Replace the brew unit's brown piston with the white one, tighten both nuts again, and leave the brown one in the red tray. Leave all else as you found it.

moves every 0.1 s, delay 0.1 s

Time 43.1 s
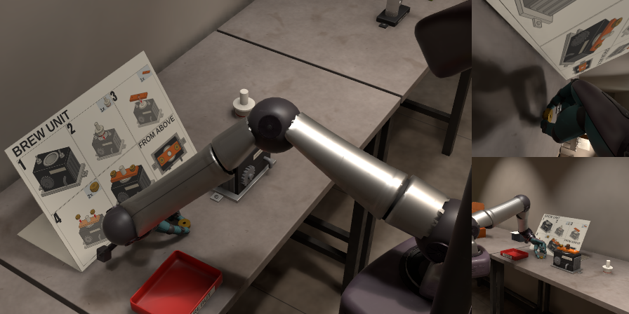C541 R470786523567571521470500595009t515530624i515565625m507545563r490542556l478542551e518698499

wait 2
Rt501509498i501491498
Rt501500500i500499500
Rt500498500i500502500
Rt500496500i500504500
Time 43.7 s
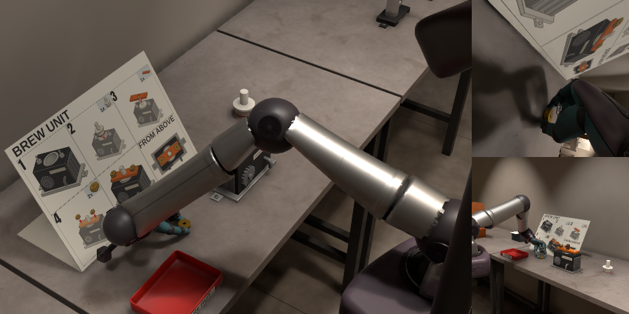C541 R470787523567571521470500595011t515530624i515566625m507545563r490542556l478542551e518698499

Rt500491500i500508500m500499503r500499502l500499501
Rt501490500i500509500m500498507r501497503l500500503
Rt501493500i501508500m500498507r500499506l500499503
Ri500504500m499500506r500499504l501498506
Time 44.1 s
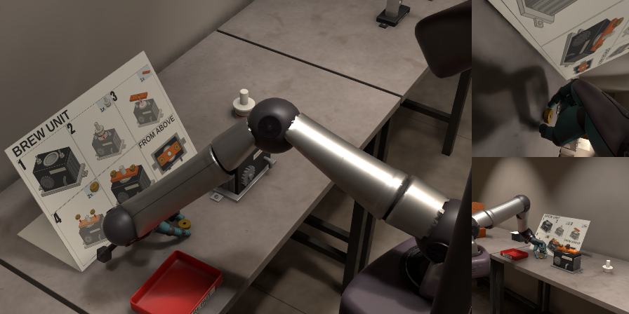C541 R470787523567571521470500595022t514521624i515573625m507544566r490541558l478541552e518698499

Ri500501500m499500504r500500503
R501500500500499500500i500498500m500500504r500500505l501499505
Rt501508500i501493500m500500501r500500503l500500502
R501500500500500500500t502516498i502486498m500500497r500501499l500500498
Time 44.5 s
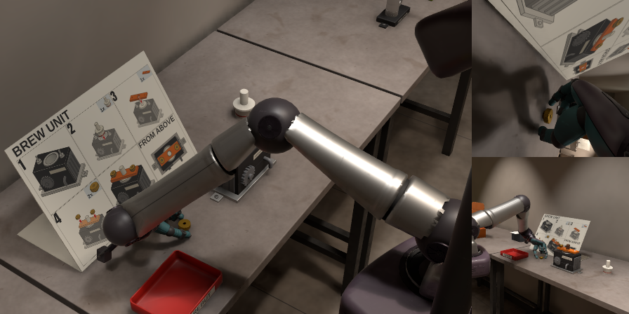C541 R470787523567571521470500595026t514519624i515577625m506543573r490540564l479539558e518698499

R502497500498501505500t502521496i502481496r500500497l501500497
R504493500496501513500t501510498i501488498m500500497r500500497
R505488501493500522500t500504500i500496500m500500497r500500497l501501498e530467524
R507483501490500530500t499495501i499505501m500500497l500500498e543457530
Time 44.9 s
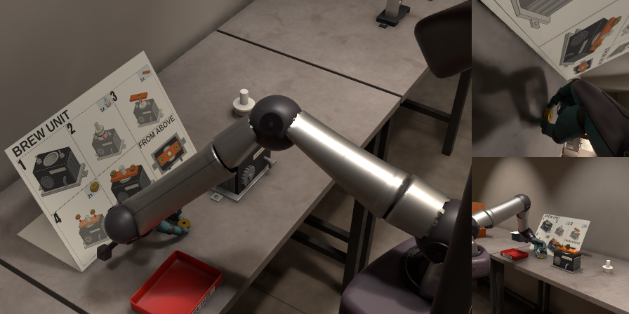C541 R470786523564574520470500595009t515531623i516566624m506543570r490540562l479539557e519696500

R508481502489500536500t500496501m500501498r500501498l500501498e553453532
R508480502488500539500m500501501r500501501l500500501e558454529
R508481501488500537500t500492500i500504500m500500506r500500502e557459525
R508484501489500533500t500493500i500504500m500500506e552467519
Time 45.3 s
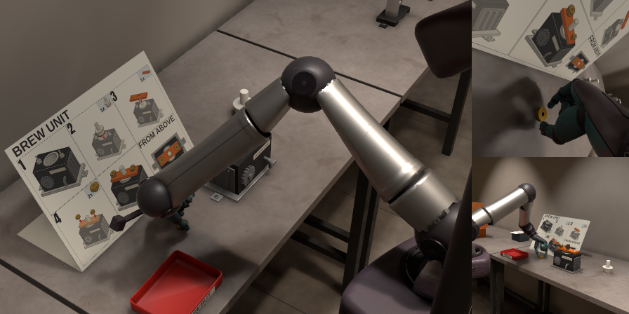C541 R470782523532594511470499595016t515527624i515571625m506544568r490541560l479540555e535681510

R506488500491500525500m500499504r500500502l500500502
R504493500m500500502r500500502
Rr500500502l500500502
R502498500499500502500r500500502
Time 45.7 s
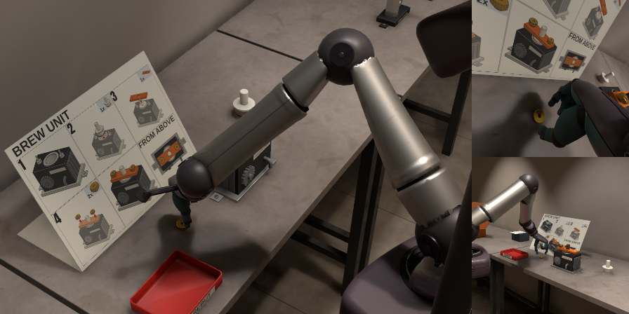C541 R471778523502600501470500595024t515520624i515575625m506543574r490541563l479540557e549672515

R502499500r500500502l500500501
hold
Rl500499501
Rt500496501i500504501m500500504
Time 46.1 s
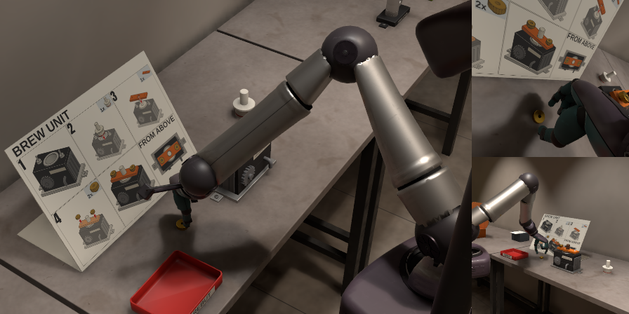C541 R471778523500600500470500595024t515520624i515575625m506543574r490541566l478540559e550672515

Rt500487502i500515502m499502519
Rt500479501i505523501m498522542
Rt501478499i506523498m498552544
Rt500482497i506514497m501558527
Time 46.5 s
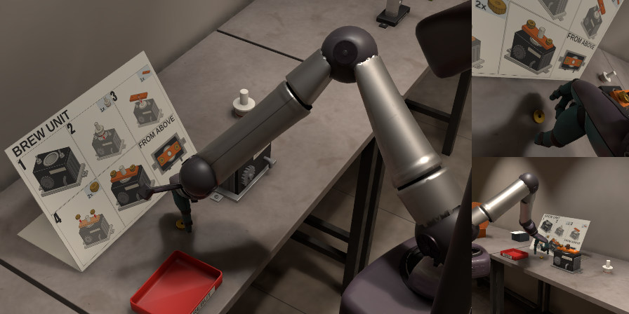C541 R471778523500600500470500595057t515503626i518595627m505555610r490541566l478539560e550672515

Rt500489497i505507498
Ri503504499m502516500
Rm501505499
Rt500499500
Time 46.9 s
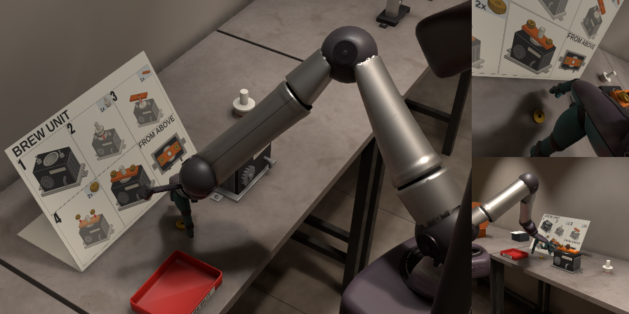C541 R471778523500600500470500595096t515488623i524605625m506605626r490541566l478539560e550672515

hold
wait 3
R503490502500501501500t500516501i500489501m500489500
R506479506t500517501i500488501m500488500
R513465515500502500500t500514501i500488500m500488500
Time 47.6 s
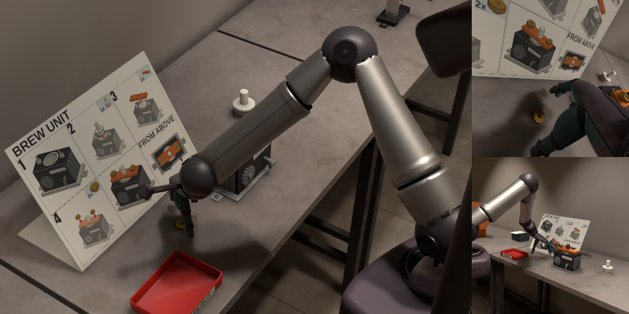C541 R471777523500600500470500595095t515492624i524602625m506603625r490541566l478539560e550671515

R520457525500503500500t500513500i500490500m500488500e533476497
R526454534500504500500t500515500i500489500m500488500e540475497
R531455539500505500500i500489500m500488500e542477497
R533458542500505500500t500503500i500489500m500488500e542479495
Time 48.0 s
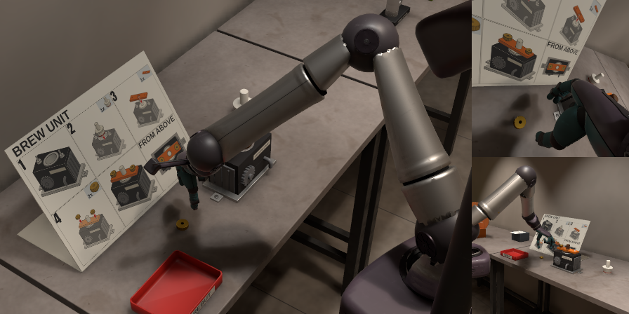C541 R476765530500600500473500596058t515513624i524585626m506586625r490541566l478539560e559664514

R535461544500505500500t500502500i500495500m500495500e540481495
R535464545500504500500t500498500i500499500e538484495
R535468545500504500500t500505499i500497499m500498499e535487495
R530476538500503500500t500502500i500498500m500498500e528492497
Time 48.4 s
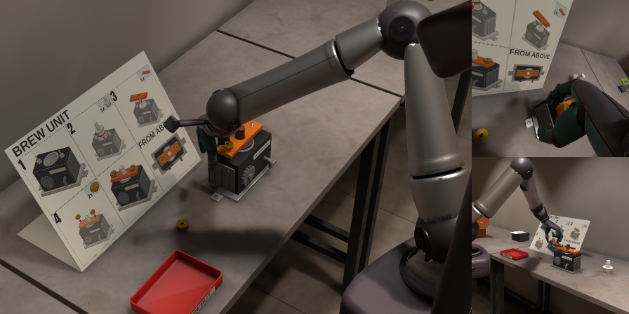C541 R487752544500600500478500598044t515517624i524577626m506577625r490541566l478539560e573657512

R524485529t500506499i500496499m500497499r500500499l501500499
R515492517500501500500t500499500i500501500m500501500r499500500l501500500
Ri500501500m500500501
R503498503t500498501m500500501r500500501
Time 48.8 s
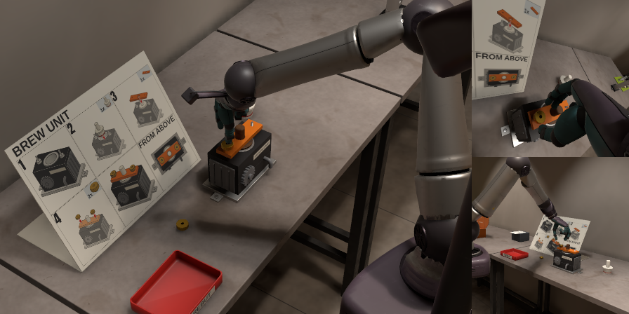C541 R495746555500600500481500598037t515521624i524573625m506574624r490540565l479539559e581655511

hold
hold
hold
R501513499
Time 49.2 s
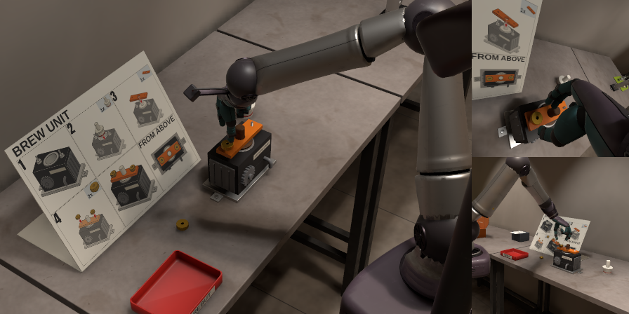C541 R495746556500600500481500598040t515519625i524575625m506575625r490540566l479539560e581655511

R501525499
R501531499
R501527499
R501517499
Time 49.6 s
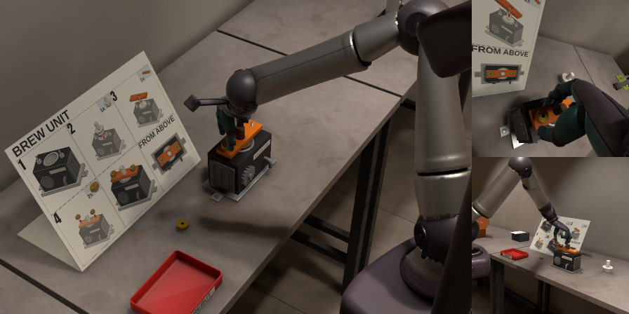C541 R495753556500600500481500598040t515519625i524575625m506575625r490540566l479539560e579657513

hold
hold
hold
hold
Rt500513500i500489500m500488500
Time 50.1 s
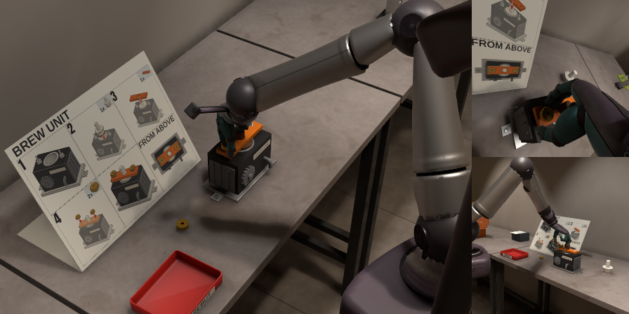C541 R495756556500600500481500598040t515519625i524575625m506575625r490540566l479539560e578658514

hold
Rt500508500i500489500m500492500
Rt500505499i500498500m500498499r500500499
Rt501513496i499495498m500495497r500500497l500500498
R501499499500498500500t502521493i498492497m499492496
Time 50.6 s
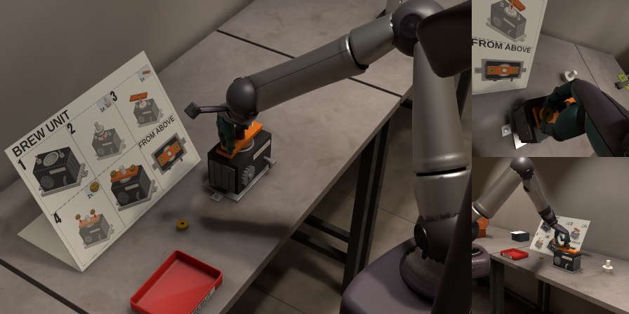C541 R495756556500600500481500598021t515529625i524565626m506564626r490540566l479539560e578658514

R501499500500488500500t502520493i498491497r500500497l501500497e511501504
R501498500500474500500t503521493i499489497m499490497r500500497
R501499501500460500500t503520493r500500497l501501497e535506511
R501499501500451500500r500500497e546517521
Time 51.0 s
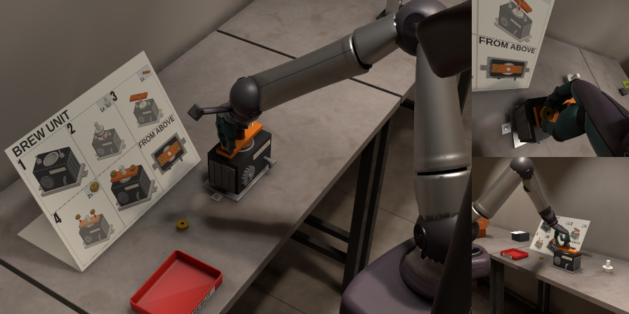C541 R495756556500600500470500596017t515532624i523565625m505563625r490540562l479539556e580658515

R500499500500448501500i498489497r500500497l500500498e553531532
R500499500500448501500t501520493l500500498
R500498500501456502500r500501497l500500498
R500498500501472502500
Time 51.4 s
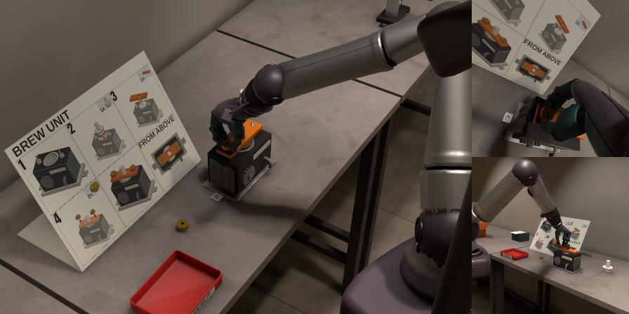C541 R495756556501600500424501565017t516532624i524565625m505562625r490540559l479540553e596666524

hold
R500499499500495500500r499501499l500501499
R500499499
hold
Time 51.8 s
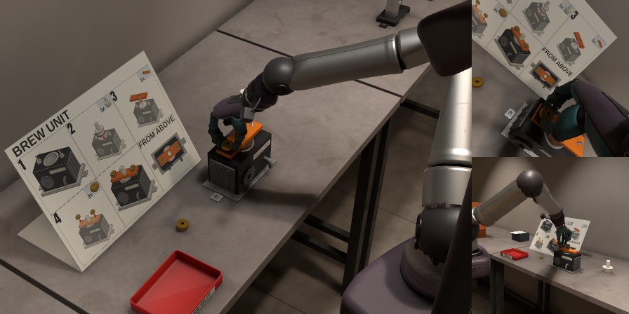C541 R495756556500600501411500545017t516531624i523565625m505562625r490541557l479540552e603674529

Rt500520493r500502499l500501499
Rt500516494i499491497m501494497r500501499
Rt500506498i500496499m500498499l500500501
Rt500499500i500501500m500501500r500499501l500499501
